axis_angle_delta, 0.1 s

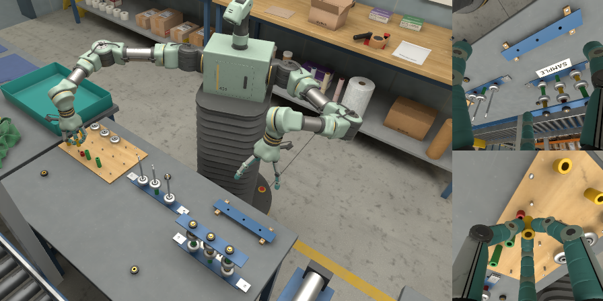R 399 -624 79, 1 0 -100, -95 32 -1, 12, tips 0 -13 146, 12 7 146, -13 7 146. L 505 182 232, 13 -17 -98, 39 91 -11, 142, tips 0 82 147, 71 -41 147, -71 -41 147. Base. Camera 1323 220 1136, -70 -13 -70, -24 97 5

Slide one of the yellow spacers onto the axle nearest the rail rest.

right position: 1.4 4.7 3.8; rotation: 0.17 0.19 -0.97 0.5; gripper: 0.0; thumb: 0.0 0.8 -0.4; index: -1.2 -0.6 -0.6; middle: 1.2 -0.6 -0.6
left position: 0.0 0.0 0.0
